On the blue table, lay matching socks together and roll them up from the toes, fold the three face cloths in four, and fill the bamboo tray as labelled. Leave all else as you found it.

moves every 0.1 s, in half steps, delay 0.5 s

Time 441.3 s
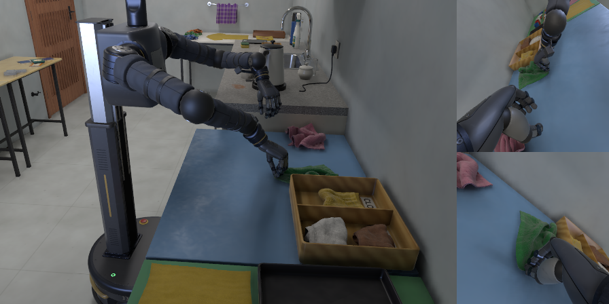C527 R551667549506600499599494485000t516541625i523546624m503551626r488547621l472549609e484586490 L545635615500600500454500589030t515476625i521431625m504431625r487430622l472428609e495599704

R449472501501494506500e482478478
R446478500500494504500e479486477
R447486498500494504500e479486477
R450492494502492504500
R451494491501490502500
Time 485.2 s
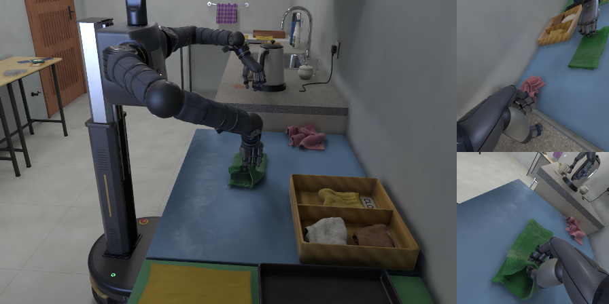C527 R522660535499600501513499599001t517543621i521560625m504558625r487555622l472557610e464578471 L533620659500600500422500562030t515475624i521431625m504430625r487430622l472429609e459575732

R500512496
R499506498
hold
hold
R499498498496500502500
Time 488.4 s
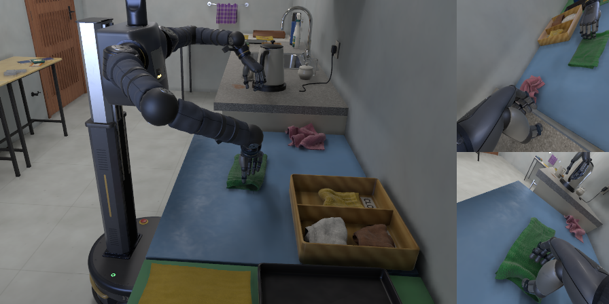C527 R521663533497600501513499599042t515518624i521575625m504576626r487576622l472578610e463581471 L533620659500600500422500562030t515475624i521431625m504430625r487430622l472429609e459575732

hold
hold
R500500500
hold
hold
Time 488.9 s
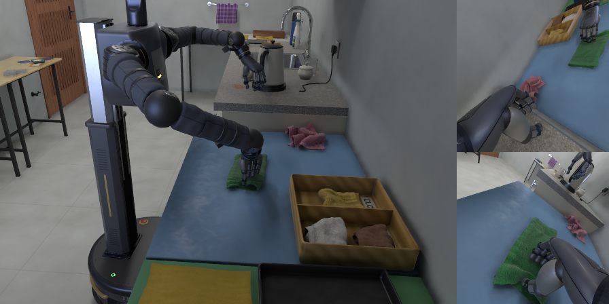C527 R522667534496600503513498599042t515518624i521575625m504576626r487576622l472578610e464583472 L533620659500600500422500562030t515475624i521431625m504430625r487430622l472429609e459575732

R500504500
R500506500
R500506500
hold
R500506500
Rt501500500
hold
Rm501500500
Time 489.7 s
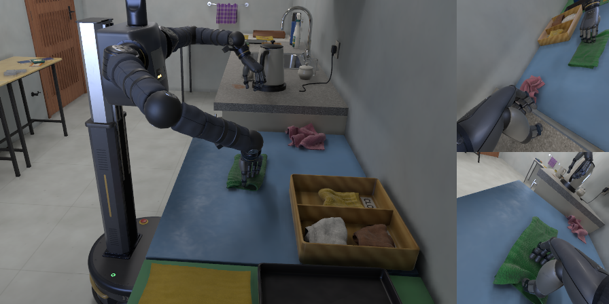C527 R522668534497600503513498599042t515518624i521575625m504575625r487576622l472578610e464583472 L533620659500600500422500562030t515475624i521431625m504430625r487430622l472429609e459575732

Ri500501500
hold
R499506498500500500500
hold
Rr500497500l500498500
Rt500511498i500495499m500497499r500494500l500494500
Rt501522495i500489498m500494499
Rt502529492i499485497m500492498
R499506498t502522493i499487497m500493499r500497500l500496500
R499506498t501514496i500489498m500493499r500495500l500495500
R499506498500500500500i500489498m500494500r500494500l500494499
Rt501511496i500488497m500494499r500495500l500495499
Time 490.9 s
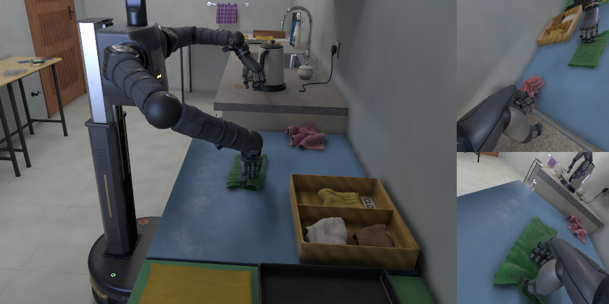C527 R522668534497600503513497599029t515527623i521571625m505573624r487571622l472573610e464584472 L533620659500600500422500562030t515475624i521431625m504430625r487430622l472429609e459575732

R497508499500500500500t501512495i500487497m500493499r500495500l500496500
Rt501513495r500496500l500497500
Rm500494499l500497500
R498508496501500502500t501515494i499487496m500494498r500497500
Ri499486496m500493498r500497500l500498500
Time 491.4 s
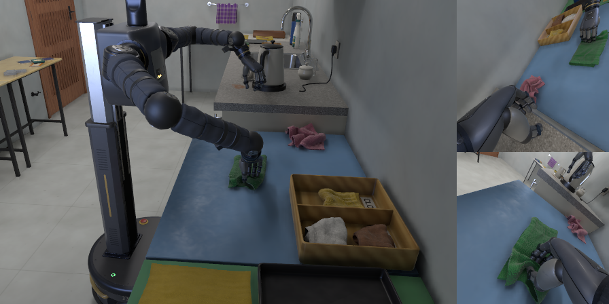C527 R522668534497600504513497599008t517542620i521564624m505565624r487565622l472566609e464584472 L533620659500600500422500562030t515475624i521431625m504430625r487430622l472429609e459575732

Rl500498500
R498508496502500499500t501516493m500493498
Ri499485495m500493498r500498500l500498500
hold
Rm500493498
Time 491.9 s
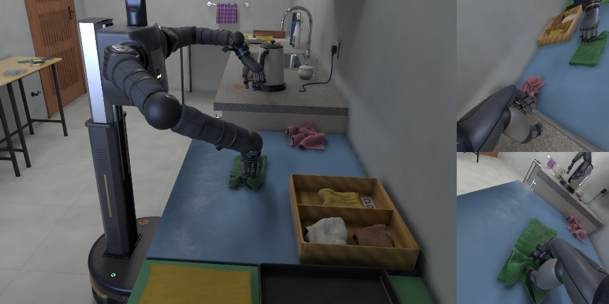C527 R522668535497600505513495599007t517542621i521563625m505563624r487561622l472562609e464584472 L533620659500600500422500562030t515475624i521431625m504430625r487430622l472429609e459575732

Rr500498499
R498508496501500502500t502517493m500493498
hold
Ri500484495m500492497
R499508498498500501500t502517493r500498500l501499500
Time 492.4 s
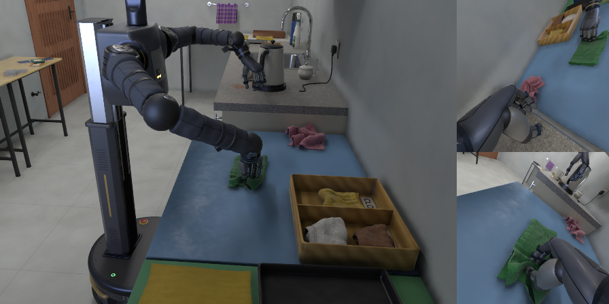C527 R522668535498600506513494599006t516541621i520563625m504562625r487559622l472560609e463585472 L533620659500600500422500562030t515475624i521431625m504430625r487430622l472429609e459575732

hold
Rt501518492
Ri500483494l500499500
hold
R500500500500500500500
R499498498m500492497
